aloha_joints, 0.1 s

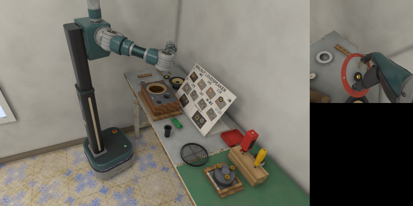R joints 74 59 -86 106 100 -51 -38, 489 -122 156, 1 0 -100, 24 97 0, 83, tips 15 0 126, 24 99 126, 6 98 126, -10 41 66, -21 39 59. Torso joints 772. Base. Camera -392 -1242 898, 47 63 -62, 82 -57 3
[1.290, 1.023, -1.508, 1.847, 1.753, -0.887, -0.655, 0.86, 0.015, 0.000, 0.126, 0.024, 0.099, 0.126, 0.006, 0.098, 0.126, -0.010, 0.041, 0.066, -0.021, 0.039, 0.059, 0.772, 0.000, 0.000, 0.000]

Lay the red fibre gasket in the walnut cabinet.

[1.289, 1.190, -1.539, 1.960, 1.804, -0.873, -0.732, 1.00, 0.017, -0.033, 0.113, 0.025, 0.107, 0.123, 0.005, 0.127, 0.118, -0.010, 0.041, 0.066, -0.021, 0.039, 0.059, 0.771, 0.000, 0.000, 0.000]
